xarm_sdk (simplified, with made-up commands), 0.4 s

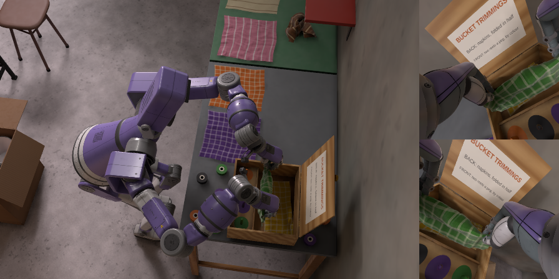R 594 -232 980, 0 -1 -100, 100 0 0, 0, tips 15 32 124, 21 45 124, 4 45 124, -12 47 122. L 594 -56 979, 0 0 -100, -100 0 0, 0, tips 15 -41 123, 20 -53 125, 4 -53 124, -12 -49 121. Base. Camera 481 -859 2583, -7 49 -87, 99 14 -1
right.set_servo_cartesian([594.5, -231.7, 980.4, 179.8, 0.3, 90.0])
right.set_gripper_position(0)
right.move_thumb(15.1, 32.1, 123.8)
right.move_index(21.3, 45.5, 124.0)
right.move_middle(3.9, 45.0, 124.5)
right.move_ring(-12.2, 47.2, 122.0)
left.set_servo_cartesian([594.3, -55.6, 979.2, 179.9, 0.0, -89.8])
left.set_gripper_position(0)
left.move_thumb(14.8, -41.2, 123.1)
left.move_index(20.4, -53.4, 125.4)
left.move_middle(4.2, -53.4, 123.9)
left.move_ring(-12.4, -48.7, 121.3)
base.move(0.0, 0.0, 0.0)

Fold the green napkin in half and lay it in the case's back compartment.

right.set_servo_cartesian([584.4, -231.6, 945.8, 179.9, 0.3, 90.0])
right.move_thumb(15.9, 39.3, 121.7)
right.move_index(20.2, 41.8, 122.2)
right.move_middle(4.1, 44.3, 123.7)
right.move_ring(-12.2, 47.1, 122.0)
left.set_servo_cartesian([584.0, -55.4, 944.5, 179.8, 0.1, -89.8])
left.move_thumb(16.1, -49.5, 120.3)
left.move_index(20.1, -45.9, 122.6)
left.move_middle(4.2, -52.7, 123.1)
left.move_ring(-12.4, -49.3, 121.3)
base.move(0.0, 0.2, 0.0)
